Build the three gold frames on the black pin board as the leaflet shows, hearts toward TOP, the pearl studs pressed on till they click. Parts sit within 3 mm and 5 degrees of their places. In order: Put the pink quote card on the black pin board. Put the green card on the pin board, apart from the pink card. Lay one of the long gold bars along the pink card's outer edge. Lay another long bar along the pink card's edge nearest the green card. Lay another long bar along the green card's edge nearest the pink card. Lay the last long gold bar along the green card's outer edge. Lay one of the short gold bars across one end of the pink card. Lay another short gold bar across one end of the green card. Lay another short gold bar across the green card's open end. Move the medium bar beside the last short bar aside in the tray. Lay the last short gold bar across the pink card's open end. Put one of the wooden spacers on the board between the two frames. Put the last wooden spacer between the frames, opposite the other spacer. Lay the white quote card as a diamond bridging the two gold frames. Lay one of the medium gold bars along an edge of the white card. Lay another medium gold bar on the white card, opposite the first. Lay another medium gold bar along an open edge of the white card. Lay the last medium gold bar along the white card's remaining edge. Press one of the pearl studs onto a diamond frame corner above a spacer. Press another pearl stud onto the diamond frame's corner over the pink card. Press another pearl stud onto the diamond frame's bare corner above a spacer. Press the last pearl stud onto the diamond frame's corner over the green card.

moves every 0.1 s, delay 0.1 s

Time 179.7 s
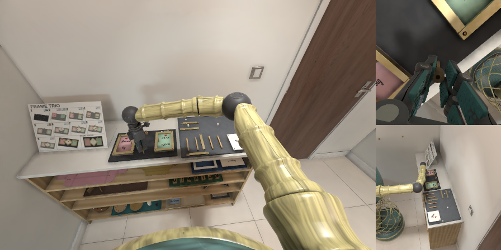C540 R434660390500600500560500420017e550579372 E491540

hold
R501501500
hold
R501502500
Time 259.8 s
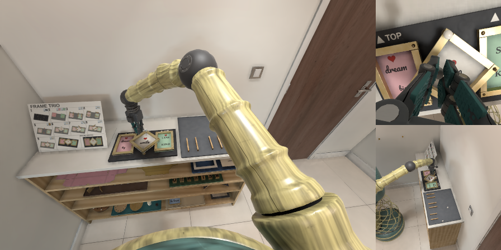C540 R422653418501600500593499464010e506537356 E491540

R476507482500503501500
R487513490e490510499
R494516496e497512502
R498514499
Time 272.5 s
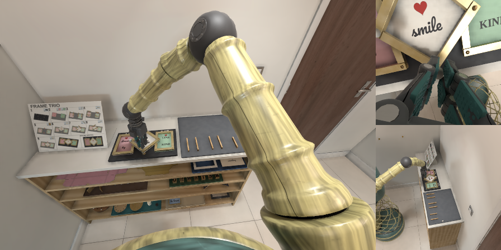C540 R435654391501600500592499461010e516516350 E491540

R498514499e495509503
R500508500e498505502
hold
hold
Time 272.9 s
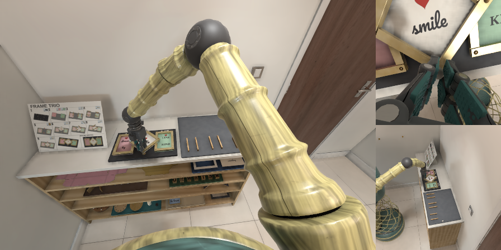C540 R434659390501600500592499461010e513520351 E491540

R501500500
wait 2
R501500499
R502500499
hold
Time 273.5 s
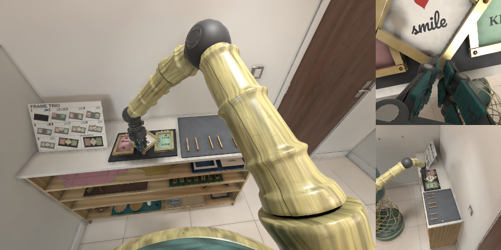C540 R434659390501600500592499461010e513520351 E491540

R500500500
hold
hold
R499501499
R499502499
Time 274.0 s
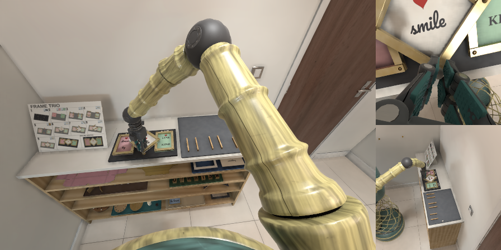C540 R435660390501600500592499461010e513520351 E491540

R499503500
R499504500
R500506500
R500507500
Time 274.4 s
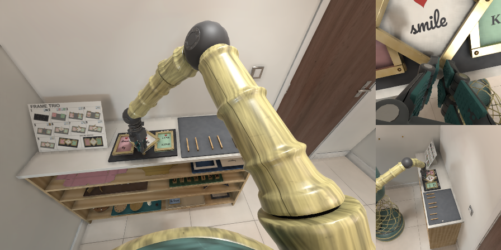C540 R434661390501600500592499461010e513521352 E491540

R500508500
R500507500
R500509500
R500511500
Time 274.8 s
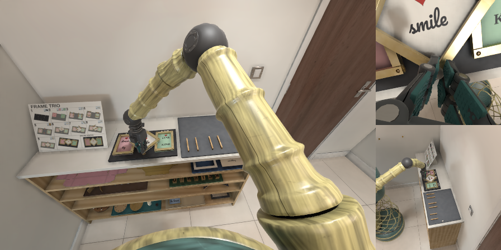C540 R434663390500600500592500461010e512522352 E491540

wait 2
R500508500
R500505500
R500502500
R500499500
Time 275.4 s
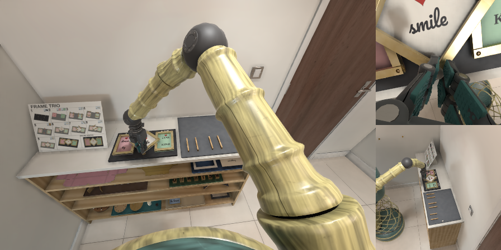C540 R434663390500600500592500461010e511522352 E491540

R500498500
hold
hold
R500498500500500499515
hold
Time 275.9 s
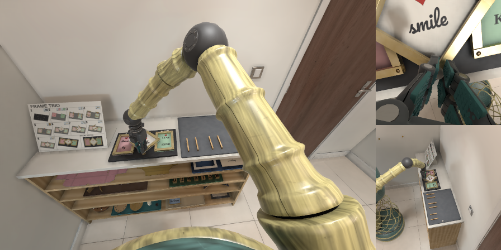C540 R434663390500600500592500461010e512522351 E491540

hold
hold
R500497500e504500501
R500491500
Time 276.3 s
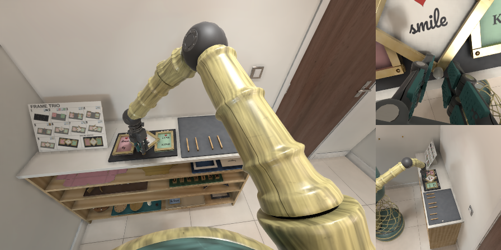C540 R434662390501600500592499461025e511522351 E491540

R502482500
R504474500
R511475503
R522483506e523488501
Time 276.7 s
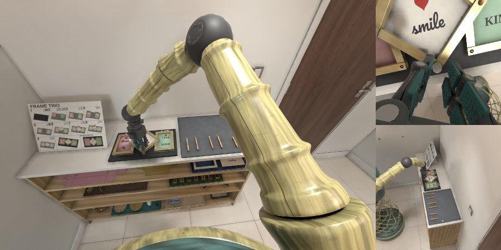C540 R435656390501600500592499461025e514517350 E491540

R534492511e530491505
R543499513e534493506
R549501514e537494506
R552502515e539495505
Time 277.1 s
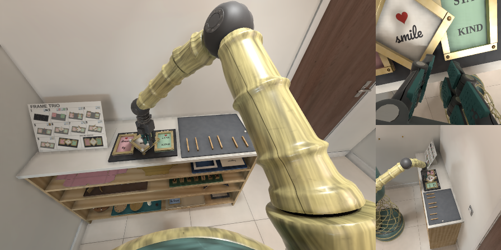C540 R449650394501600500592499461025e526512351 E491540

R553501516e539496504
R554502516e540497503
R554501516500501500500e540497502
R553501515e539499501
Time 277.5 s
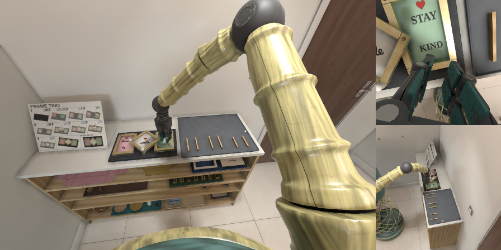C540 R472651401501600500592499461025e544510353 E491540

R553502515e539500500
R553502515e539502500
R553502516e539502499
R553502516e538503498
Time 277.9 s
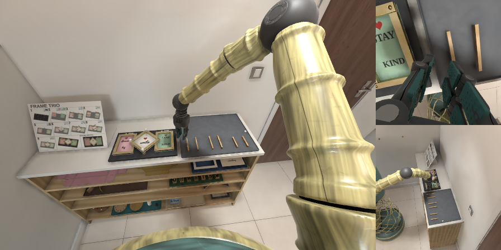C540 R496652407500600500592500460025e562510353 E491540

R553501516e538504497
R552501516e538505495
R553502515e537506495
R553502515e536506494
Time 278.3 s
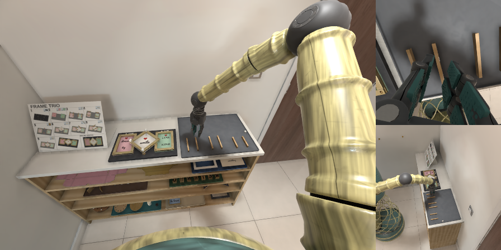C540 R520653414500600500592500460025e580512352 E491540

R553501516e535507493
R552501516e534509493
R552501516e533509492
R553502515e532510492
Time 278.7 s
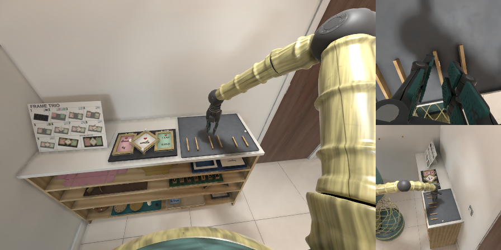C540 R543654421500600500592500460025e596516349 E491540

R553502515e531511492
R552501516501500500500e529512492
R552502515e528513492
R553502515e526514492
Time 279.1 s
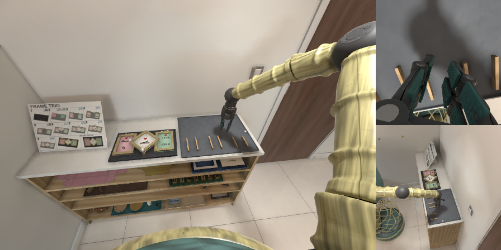C540 R567655428500600500592500460025e610521345 E491540

R552501515e524514493
R552502515e523515493
R549502515e519515495
R545504513e516516496
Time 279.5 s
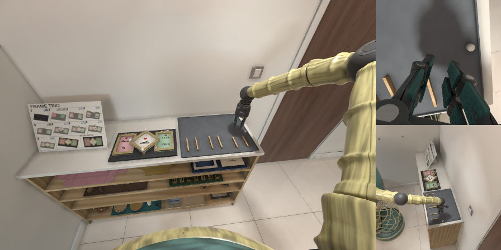C540 R587656433500600500592500460025e622528342 E491540

R534508510
R520515506
R509517503
R502517501
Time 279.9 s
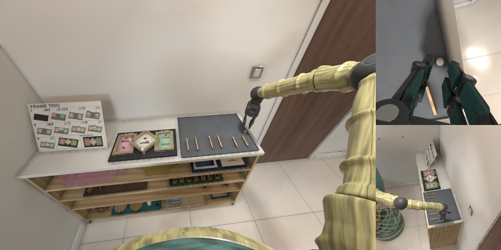C540 R606660439500600500592500460025e626535341 E491540

R499511500
R499505499
hold
hold
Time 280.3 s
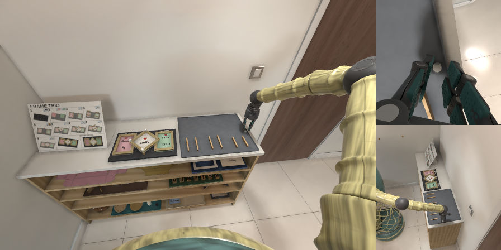C540 R607665439500600500592500460025e626537343 E491540

R498499500
hold
hold
R498499500
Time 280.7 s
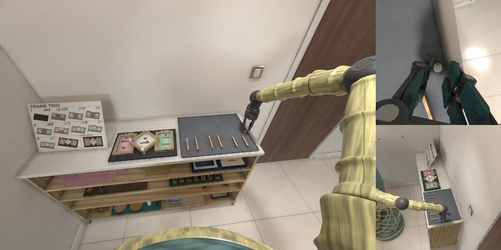C540 R606665439500600500592500460025e626537343 E491540

hold
R500499499
hold
hold
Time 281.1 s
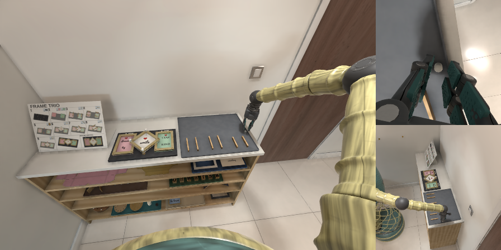C540 R606665439500600500592500460025e625537343 E491540

R499503498
R499508497
R499512498
R499513499
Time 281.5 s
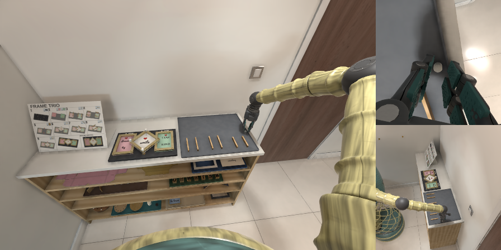C540 R606668438500600500592500460025e625538343 E491540

R499511499e502509502
R499509499e503508501
Re501504501
hold
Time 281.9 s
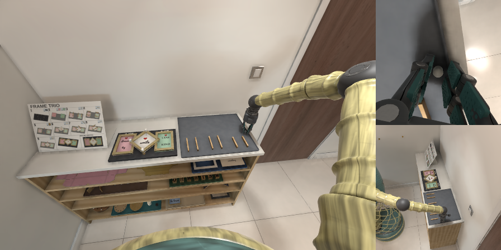C540 R606672438500600500592500460025e626541344 E491540

R499500500500500500475
hold
hold
hold
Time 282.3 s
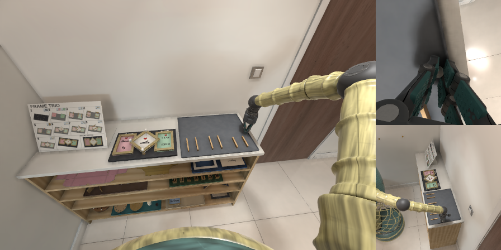C540 R606672438500600500592500460010e626542345 E491540

R500499499
hold
hold
hold
R499493500
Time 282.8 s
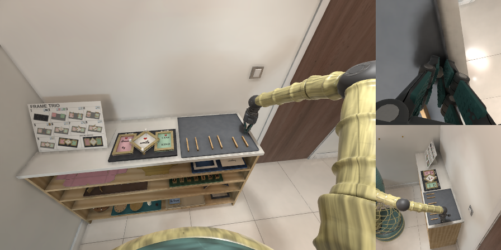C540 R606672438500600500592500460010e626542345 E491540

R499485500
R499474499
R497466499
R491466498
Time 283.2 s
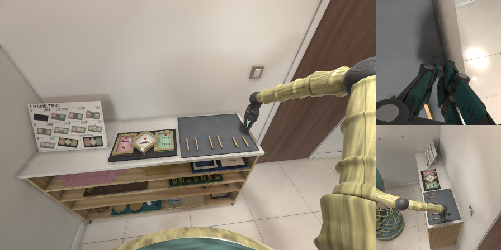C540 R606666438500600500592500460010e626538343 E491540

R483472497
R471483495e492487500
R460491494e487489504
R452496492e480488508
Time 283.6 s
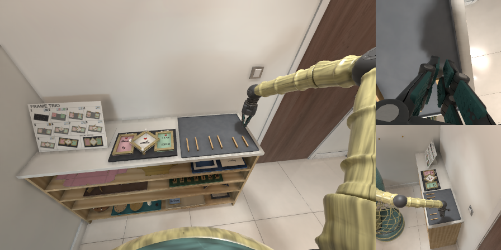C540 R597655436500600500592500460010e624530341 E491540

R448497491e476487509
R447498491e474489510
R447498491e473490510
R447499491e472491510
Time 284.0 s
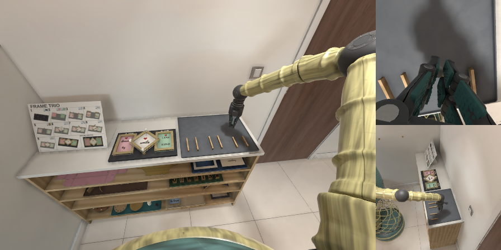C540 R577653434501600500592499460010e614524345 E491540

R447499491e471491510
R447499490e470492510
R446498491e468493510
R446499491e467495510
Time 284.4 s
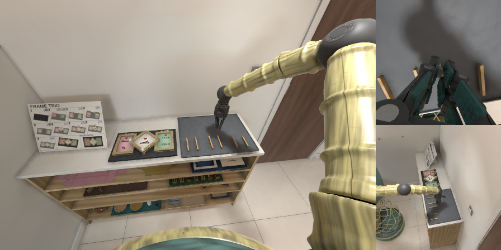C540 R551653429501600500592499460010e601520349 E491540

R447498491e467495509
R448498491e467496508
R448499491e465497508
R448499491e465497507
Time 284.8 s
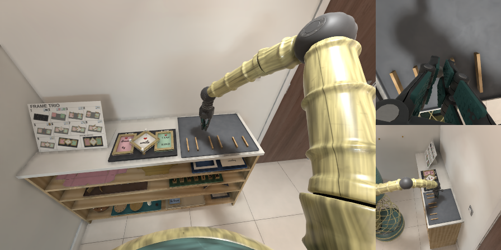C540 R528652426501600500592499460010e586517353 E491540

R447499491e464498507
R448499491499500500500e464500506
R447499491e463501505
R448499491e463501504
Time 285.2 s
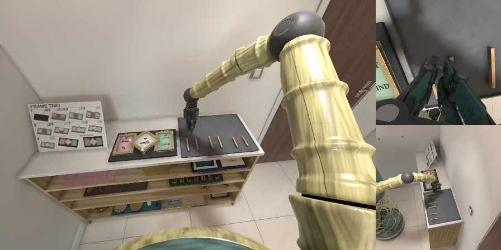C540 R505652422501600500592499460009e569517356 E491540

R447498491e463502503
R448498491e463503502
R447499491e463504501
R447500490e463506501
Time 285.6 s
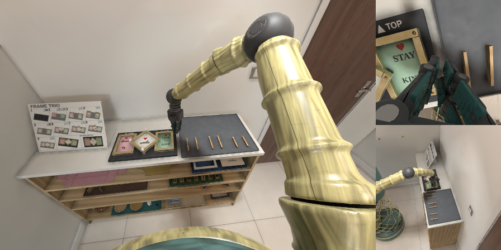C540 R481651419501600500592499460009e553517357 E491540

R448499491e463507500
R453499492e466506499
R460501493e470507499
R472507495e479510501
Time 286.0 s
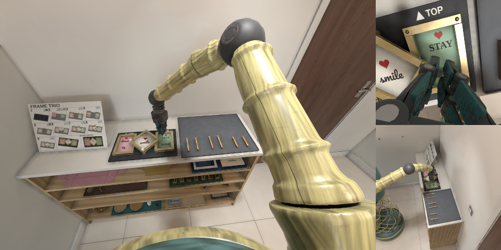C540 R460651415501600500592499460009e536520357 E491540

R484513497
R493515499
R498514500
R500508500
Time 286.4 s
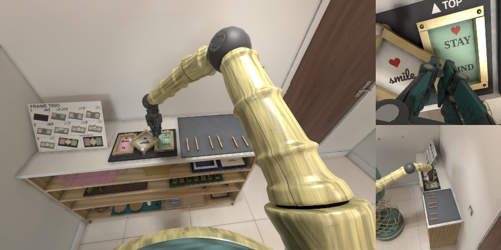C540 R453656414501600500592499460009e529524358 E491540

hold
R501499500
hold
hold
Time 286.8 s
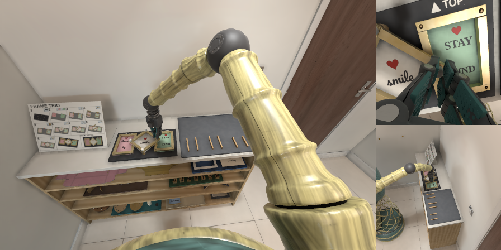C540 R453658414501600500592499460009e529526359 E491540

hold
R500500499
R501500499
hold
hold
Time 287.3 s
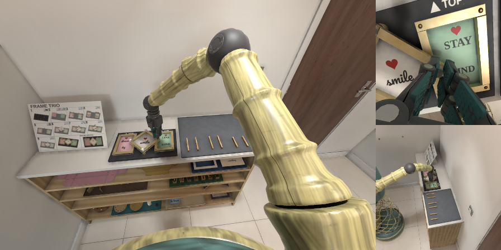C540 R454658414501600500592499460009e529526358 E491540

hold
R500501499
R500503499
R500504499
R500504500
R500505500
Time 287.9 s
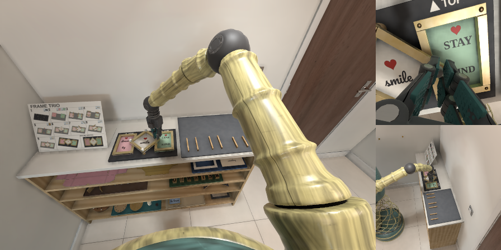C540 R454659414501600500592499460009e529526359 E491540

R500507500
R500508500
R500507500
R500509500
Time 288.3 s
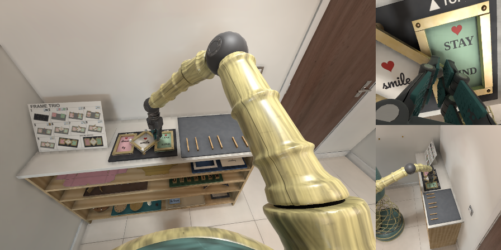C540 R454661414501600500592499460009e528527359 E491540

R500511500
hold
hold
R500508500
R500505500e501502501
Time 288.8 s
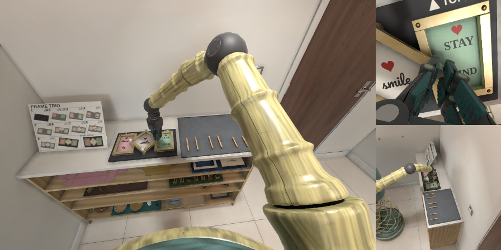C540 R454662414501600500592499460009e527528360 E491540

R500501500e502501501
R500498500e501499500
Re500499500
hold
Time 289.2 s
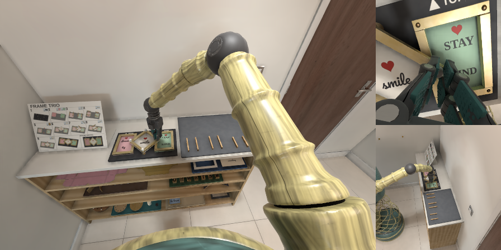C540 R454661414501600499592499460009e528528359 E491540

hold
R500498500500500500515
hold
hold
hold
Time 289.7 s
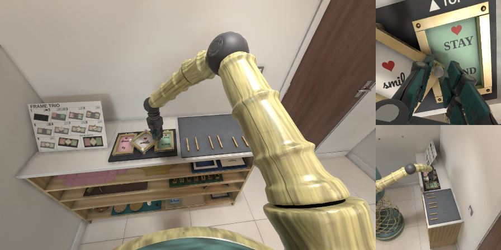C540 R454661414501600499592499460025e529527359 E491540

R499497500
R499490500
R500478499
R502465497
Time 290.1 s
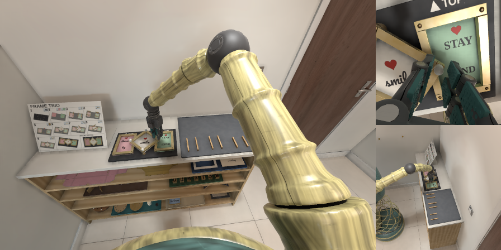C540 R454659414501600499592499460025e529526359 E491540

R506457492501500500535e515470488
R512456483e520465485
R516459476e521463483
R516463474
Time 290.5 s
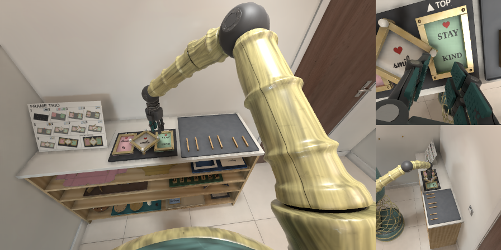C540 R457642410501600501592500460036e535513353 E491540

R514471477
R511481484
R506490492
R502497497
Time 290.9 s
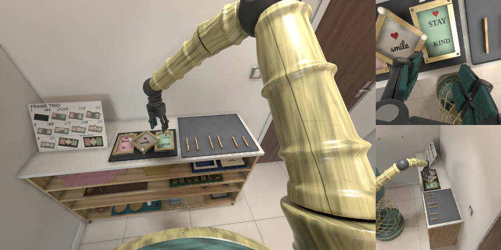C540 R463629400500600501592500460060e542500346 E491540

hold
hold
hold
hold
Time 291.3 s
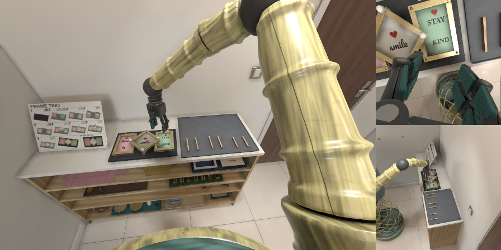C540 R463628400501600500592499460060e543499346 E491540

hold
hold
hold
hold
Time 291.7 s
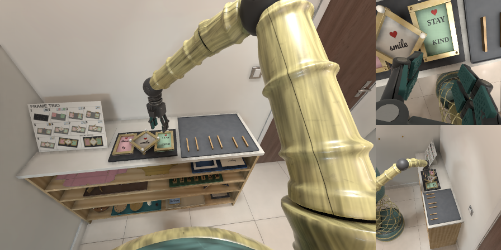C540 R463628400501600500592499460060e543499346 E491540

hold
hold
hold
hold
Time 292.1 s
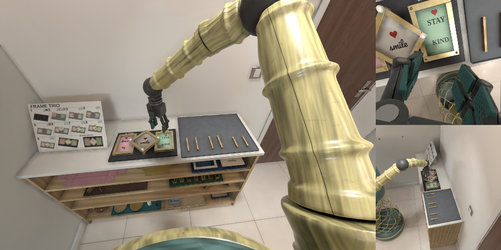C540 R463628400501600500592499460060e542499346 E491540

done
